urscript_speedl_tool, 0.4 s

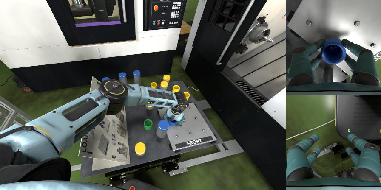R 233 999 -115, 0 100 0, -96 0 30, 63, tips 19 -40 131, 19 40 131, -19 40 131, -19 -40 131. L 181 631 348, 7 99 11, 84 -1 -54, 34, tips 19 25 130, 19 -25 130, -19 -27 131, -19 27 131. Base. Head 17 49. Camera 1507, 0 75 66, 100 0 0

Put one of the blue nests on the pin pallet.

speedl(in_tool([0.000, 0.000, 0.000, 0.00, 0.00, 0.00]), a=5) # right
rq_move(111) # right
set_thumb([0.000, 0.000, 0.000]) # right
set_index([0.000, 0.000, 0.000]) # right
set_middle([0.000, 0.000, 0.000]) # right
set_ring([0.000, 0.000, 0.000]) # right
speedl(in_tool([-0.003, 0.001, 0.024, 0.00, 0.00, 0.00]), a=5) # left
rq_move(213) # left
set_thumb([0.000, 0.000, 0.000]) # left
set_index([0.000, 0.000, 0.000]) # left
set_middle([0.000, 0.000, 0.000]) # left
set_ring([0.000, 0.000, 0.000]) # left
set_base([0.000, 0.000, 0.000])
set_head([0.00, 0.00])
